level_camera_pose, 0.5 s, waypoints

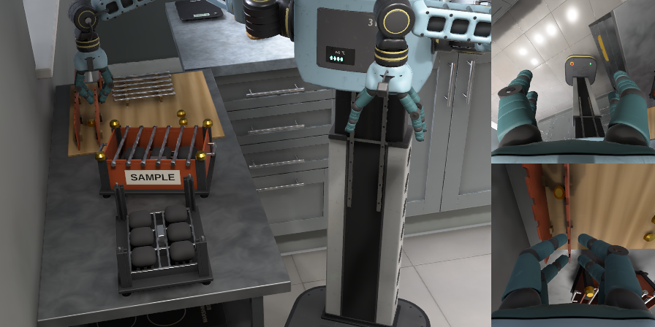R -427 826 1752, 1 100 0, 98 0 19, 14, tips 19 -15 131, 19 15 131, -19 15 131, -19 -15 131. L 243 664 1228, 0 100 0, -95 0 33, 112, tips 19 66 131, 19 -66 131, -19 -66 131, -19 66 131. Base. Camera 960, -2 51 86, 100 4 0
R393706688501600500598500519014t500500500i500500500m500500500r500500500 L561666557500600500405500533112t500500500i500500500m500500500r500500500 B500500500

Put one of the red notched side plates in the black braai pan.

R389711699500600501598500519015
